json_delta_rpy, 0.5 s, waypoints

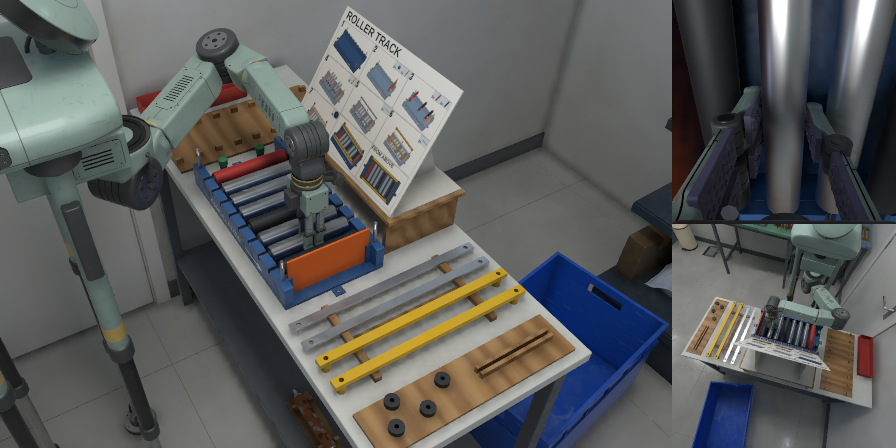R 536 -184 62, 0 0 -100, -1 100 0, 31. Base. Camera 37 -1104 1076, 38 62 -68, 86 -52 1

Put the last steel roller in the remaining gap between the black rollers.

{"arm": {"position": {"x": 0.0, "y": -0.1, "z": -2.1}, "grip": 0.38}, "base": {"forward": 0.1, "left": 0.4, "turn_left": 0.0}}
